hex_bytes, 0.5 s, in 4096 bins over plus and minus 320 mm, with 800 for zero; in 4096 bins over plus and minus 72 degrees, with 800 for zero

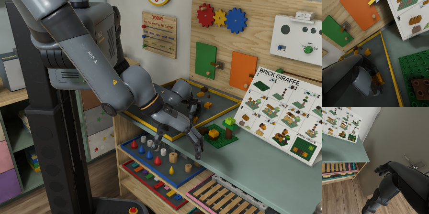R 36 478 672, 0 100 0, 99 0 -12, 96, tips 17 -13 122, 29 106 123, 6 107 125, -18 107 121. L 156 735 1282, 2 100 0, -51 1 -86, 38, tips 17 -19 123, 26 -72 125, 6 -74 124, -13 -40 67. Base. Camera 1464, -1 47 89, 100 1 0

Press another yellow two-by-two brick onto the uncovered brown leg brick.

8008008008008008000008008008008008008008008008008008008007FD7FF817800800800BFB8007EF8008028147FC80082E800800800800800800800
